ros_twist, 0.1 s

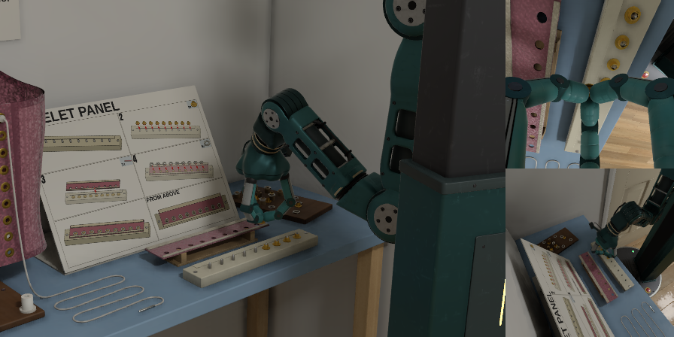R 346 148 815, 1 0 -100, -99 -12 -1, 3, tips 0 -10 137, 8 5 137, -9 5 137. Base. Camera -1028 729 1391, 88 -36 -30, -37 -93 3

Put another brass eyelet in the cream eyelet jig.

twist: {linear: {x: -0.104, y: 0.061, z: -0.058}, angular: {x: 0.00, y: 0.02, z: 0.51}}
gripper: {position: 0.000}
thumb: {thumb_x: 0.000, thumb_y: 0.000, thumb_z: 0.000}
index: {index_x: 0.000, index_y: 0.000, index_z: 0.000}
middle: {middle_x: 0.000, middle_y: 0.000, middle_z: 0.000}
cmd_vel: {linear: {x: 0.000, y: 0.000}, angular: {z: 0.00}}
